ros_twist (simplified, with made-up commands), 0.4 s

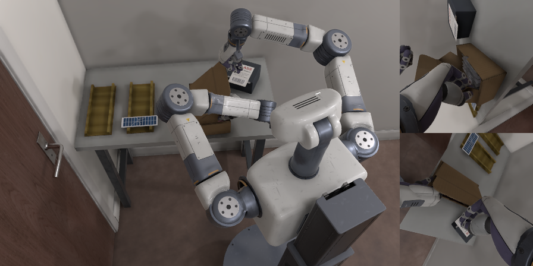R 544 -89 1030, -14 -48 -86, 51 71 -48, 0, tips 15 43 124, 24 52 125, 6 51 125, -10 41 60, -22 41 55. L 467 26 905, 30 72 -62, -89 45 9, 0, tips 15 -36 124, 24 -49 124, 4 -47 125, -12 -49 120, -27 -51 109. Base. Camera -284 435 2049, 52 -22 -83, -44 -90 -4

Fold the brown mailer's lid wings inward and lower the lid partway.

right_twist: {linear: {x: -0.006, y: 0.017, z: -0.036}, angular: {x: -0.12, y: 0.01, z: 0.12}}
right_gripper: {position: 0.000}
right_thumb: {thumb_x: 0.000, thumb_y: 0.000, thumb_z: 0.000}
right_index: {index_x: 0.000, index_y: 0.000, index_z: 0.000}
right_middle: {middle_x: 0.000, middle_y: 0.000, middle_z: 0.000}
right_ring: {ring_x: 0.000, ring_y: 0.000, ring_z: 0.000}
right_little: {little_x: 0.000, little_y: 0.000, little_z: 0.000}
left_twist: {linear: {x: -0.001, y: 0.000, z: 0.000}, angular: {x: 0.00, y: 0.00, z: 0.00}}
left_gripper: {position: 0.000}
left_thumb: {thumb_x: 0.000, thumb_y: 0.000, thumb_z: 0.000}
left_index: {index_x: -0.001, index_y: 0.003, index_z: -0.001}
left_middle: {middle_x: 0.000, middle_y: 0.000, middle_z: 0.000}
left_ring: {ring_x: 0.000, ring_y: 0.000, ring_z: 0.000}
left_little: {little_x: 0.000, little_y: 0.000, little_z: 0.000}
cmd_vel: {linear: {x: 0.000, y: 0.000}, angular: {z: 0.000}}
